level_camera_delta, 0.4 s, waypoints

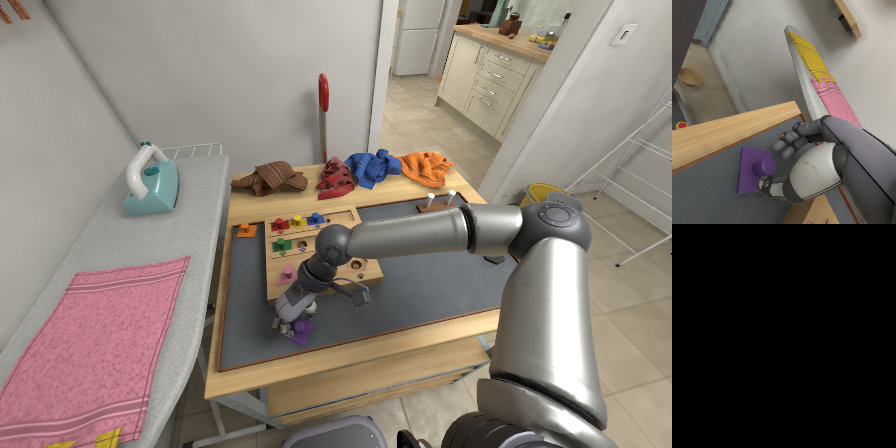R -75 498 192, 0 100 0, -84 0 -54, 32, tips 12 17 105, 20 61 105, 5 62 105, -8 34 55. Base. Head -12 47. Camera 1401, 0 73 68, 100 0 0

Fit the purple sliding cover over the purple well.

R499512501500500500485t500508500i500491500m500492500r500500500 B500500500
